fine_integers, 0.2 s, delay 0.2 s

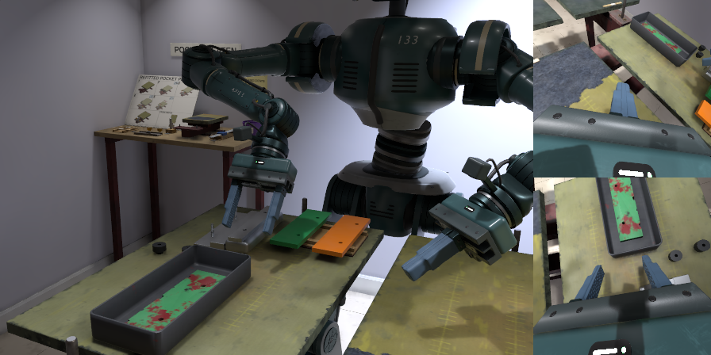R 569 -51 960, 60 7 -80, 13 -99 1, 68. L 615 252 972, 59 -57 -57, -69 -72 0, 0. Base. Camera 1254 423 1271, -81 -52 -26, -54 84 1
56932,-5149,95984,-29389,-2005,-9852,6798,61518,25201,97232,23272,-9300,12242,0,0,0,0

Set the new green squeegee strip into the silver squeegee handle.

46889,-4703,95941,-29589,-2045,-9313,6798,61514,25196,97229,23281,-9299,12242,0,13,-3,0
